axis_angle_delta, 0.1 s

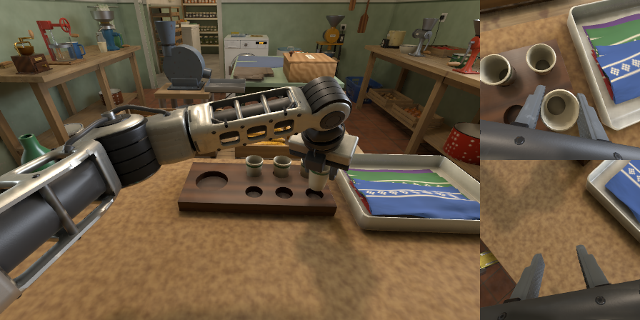R 376 -265 935, 13 40 -91, 95 -30 0, 46. L 573 -40 871, 48 -15 -87, -30 -96 0, 42. Base. Head 15 33. Camera 126 23 1167, 81 22 -54, 26 -97 0

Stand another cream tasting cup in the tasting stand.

right position: 0.0 0.0 -0.1; rotation: -0.31 0.95 -0.07 0.1
left position: 0.0 -0.1 -0.9; rotation: 0.00 0.00 -1.00 0.5; gripper: 3.8
base: 0.0 0.0 0.0
